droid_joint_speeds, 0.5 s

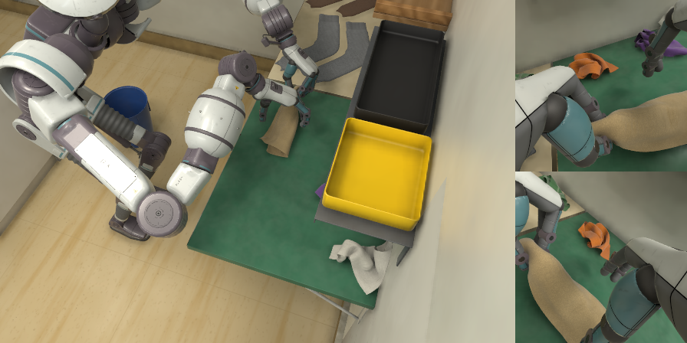R joints 105 25 -65 118 40 -96 65, 704 72 891, 7 3 -100, 98 20 7, 108, tips 21 -6 153, 30 122 155, 5 122 155. L joints 125 69 -94 121 66 -49 64, 716 214 854, -1 -35 -94, -100 6 -1, 0, tips 20 -33 152, 30 -53 151, 7 -52 150. Torso joints 284. Base. Camera 931 -805 1918, -19 53 -83, 95 32 -1

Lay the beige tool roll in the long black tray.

[0.00, -0.11, -0.05, -0.07, -0.07, -0.11, 0.16, 0.06, 0.001, -0.002, 0.000, 0.000, 0.002, 0.000, 0.000, 0.002, 0.000, -0.03, 0.03, 0.02, -0.02, 0.09, 0.10, -0.03, 1.00, 0.000, 0.000, 0.000, 0.000, 0.000, 0.000, 0.000, 0.000, 0.000, 0.003, 0.000, 0.000, 0.000]
